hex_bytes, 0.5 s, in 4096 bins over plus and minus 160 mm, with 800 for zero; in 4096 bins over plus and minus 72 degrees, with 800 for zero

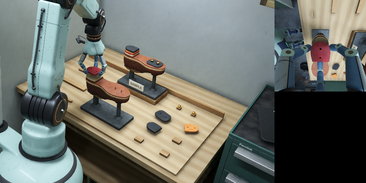R -139 740 1217, 0 100 -1, 91 0 41, 56, tips 0 -35 146, 32 18 146, -31 18 146. Base. Camera 962, 4 57 82, 100 -7 0

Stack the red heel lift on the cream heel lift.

80A7F792F800800800B65800800800800800800800800800800800800
